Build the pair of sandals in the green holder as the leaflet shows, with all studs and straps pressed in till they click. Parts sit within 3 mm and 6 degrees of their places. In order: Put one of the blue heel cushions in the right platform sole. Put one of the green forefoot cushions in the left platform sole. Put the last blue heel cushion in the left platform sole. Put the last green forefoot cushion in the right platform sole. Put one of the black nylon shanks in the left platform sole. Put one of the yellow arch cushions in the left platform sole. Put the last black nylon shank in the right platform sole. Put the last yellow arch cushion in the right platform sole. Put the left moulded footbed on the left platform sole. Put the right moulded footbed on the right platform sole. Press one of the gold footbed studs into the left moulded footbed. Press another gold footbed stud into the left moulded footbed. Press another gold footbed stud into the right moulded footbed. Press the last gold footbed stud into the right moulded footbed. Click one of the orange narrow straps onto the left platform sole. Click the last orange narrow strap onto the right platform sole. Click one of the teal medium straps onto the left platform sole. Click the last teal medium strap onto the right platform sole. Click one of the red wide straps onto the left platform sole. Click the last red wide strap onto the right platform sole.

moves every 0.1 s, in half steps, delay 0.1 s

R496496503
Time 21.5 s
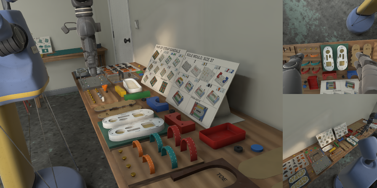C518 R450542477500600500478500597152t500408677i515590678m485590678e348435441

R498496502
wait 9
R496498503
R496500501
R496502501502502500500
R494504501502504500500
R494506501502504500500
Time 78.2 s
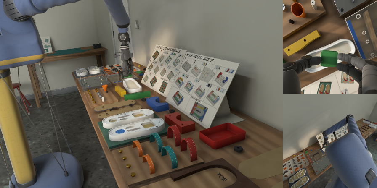C518 R467600662500600500523500597042t500465659i515529660m485529660e455459569

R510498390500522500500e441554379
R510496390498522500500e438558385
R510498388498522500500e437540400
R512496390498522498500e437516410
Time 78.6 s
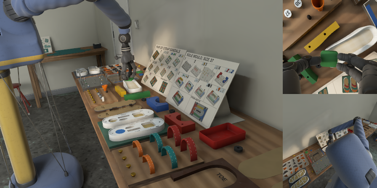C518 R470600638500600501538499592042t500465659i515529660m485529660e443468544

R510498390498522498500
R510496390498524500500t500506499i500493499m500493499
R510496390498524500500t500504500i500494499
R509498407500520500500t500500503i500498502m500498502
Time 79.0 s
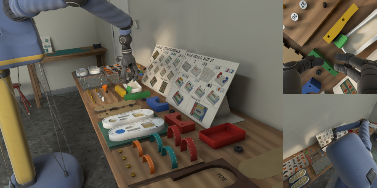C518 R473599614500600500553500585025t500474655i515522658m485521657e429471525

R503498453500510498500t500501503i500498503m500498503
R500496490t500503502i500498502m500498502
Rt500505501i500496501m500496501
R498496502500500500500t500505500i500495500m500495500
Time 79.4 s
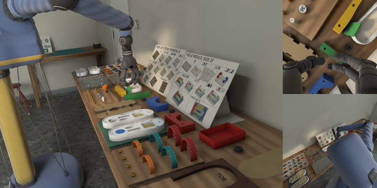C518 R475600602500600501560499580019t500477658i515518660m485518660e421474517

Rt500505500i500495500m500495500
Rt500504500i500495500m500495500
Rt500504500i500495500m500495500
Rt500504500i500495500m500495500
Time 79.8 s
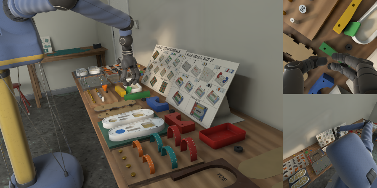C518 R475599602500600501561499580008t500483658i515513660m485512660e420474517

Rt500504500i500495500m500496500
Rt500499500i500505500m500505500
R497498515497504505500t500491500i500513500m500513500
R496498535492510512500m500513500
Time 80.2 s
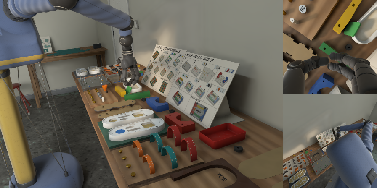C518 R475599602500600501561499580000t500486659i515509660m485509660e420474517

R498496553489516516500
R500498563485520519500
R498498565484522521500
R498498565484520521500e579490609
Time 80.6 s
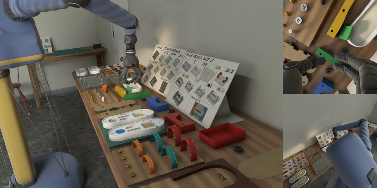C518 R474600611489599494568512572021t500477659i515521660m485521660e434471531

R498500564484520521500e574488612
R498504565481520520500e572484623
R496510564481520520500e567484630
R497514562481520518500e560482635
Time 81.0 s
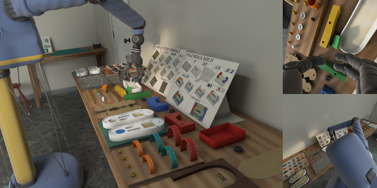C518 R474600625473595485575531559022t500477659i515521660m485521660e449468555

R500512553483516515500e547496621
R497512541486512513500e533512591
R498506523493508507500
R498500509
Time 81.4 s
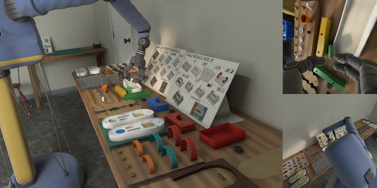C518 R473604636459588477576547544022t500477659i515521660m485521660e459467579

hold
hold
hold
hold
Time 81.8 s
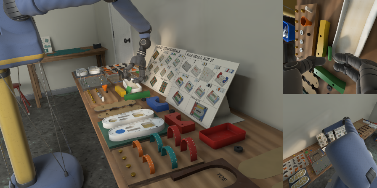C518 R473604637458588477577548543022t500477659i515521660m485521660e460467581

hold
R494502501500496498500
R490504500
R490506500500496498500
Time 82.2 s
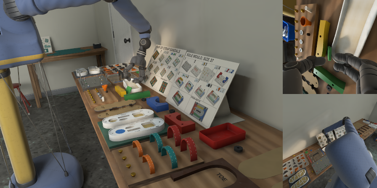C518 R473605637459588477576548544022t500477659i515521660m485521660e460467581

R490506502500496498500
R490508502
R492508499500498500500
R493506497
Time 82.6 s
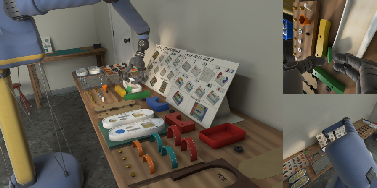C518 R472607637460588475576547545022t500477659i515521660m485521660e460468582

R493506497
R493506497
R493506497
R491506498
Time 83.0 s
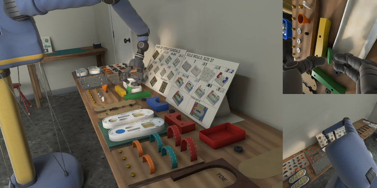C518 R471609636460588475575547546022t500477659i515521660m485521660e460469581

R492508499
R494506499
R494504499
R493504497
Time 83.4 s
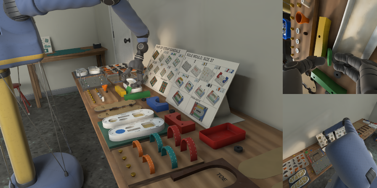C518 R470611636460588475575547546022t500477659i515521660m485521660e460471581

R494504499
R494504499
R494504499
R494504499
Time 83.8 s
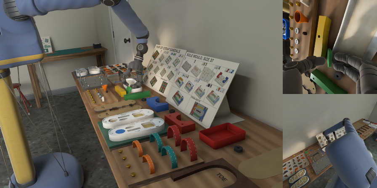C518 R469612635460588475575547546022t500477659i515521660m485521660e460472581

R498496500
hold
hold
hold
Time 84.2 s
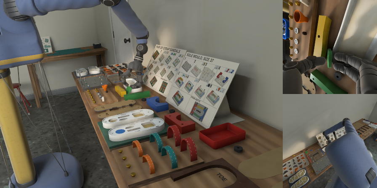C518 R469613635460588475575547546022t500477659i515521660m485521660e460472580

hold
hold
R496498501505500493500t500503500i500498500m500499500
R494500499508500486500t500507500i500495500m500495500
R491500498t500506500i500495500
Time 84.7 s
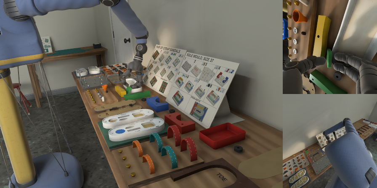C518 R469613635463590477577544547020t500478659i515521660m485521660e459472579

R492500499t500504500i500495500m500495500
Rt500503500i500495500m500495500
R498498500i500495500m500495500
Rt500503500i500495500m500495500
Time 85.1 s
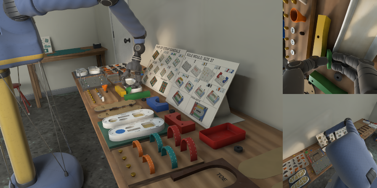C518 R468614635465591478578541547008t500484659i515515660m485515660e458472575

Rt500499500i500499500m500500499
Rt500503497i500498498m500498498
Rt500506495i500496496m500496497
Rt500508495i500494496m500494497
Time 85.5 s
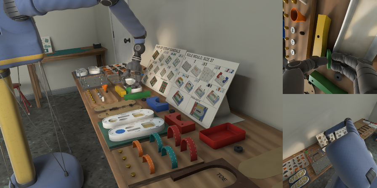C518 R468613635465591478578541547006t500484658i515513660m485513659e458471575

hold
R498494500i500494498e499510496
R498480502e499500492
R500464502
